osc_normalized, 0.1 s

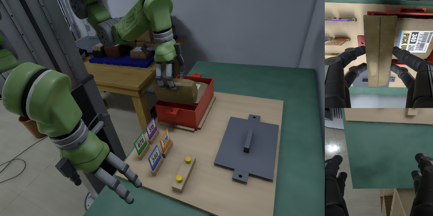R 428 -257 174, 4 6 -100, 99 15 5, 126, tips 18 -74 147, 18 74 147, -18 74 147, -18 -74 147. L 384 136 199, 7 1 -100, -10 100 0, 43, tips 18 29 146, 18 -29 146, -18 -29 146, -18 29 146. Base. Camera 732 -378 565, -50 62 -60, 84 53 -16

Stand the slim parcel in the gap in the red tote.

[0.000, 0.000, 0.000, 0.000, 0.000, 0.000, -1.00, 0.000, 0.000, 0.000, 0.000, 0.000, 0.000, 0.000, 0.000, 0.000, 0.000, 0.000, 0.000, -0.004, 0.005, -0.019, 0.000, 0.000, 0.000, 0.55, 0.000, 0.000, 0.000, 0.000, 0.000, 0.000, 0.000, 0.000, 0.000, 0.000, 0.000, 0.000, 0.000, 0.000, 0.000]
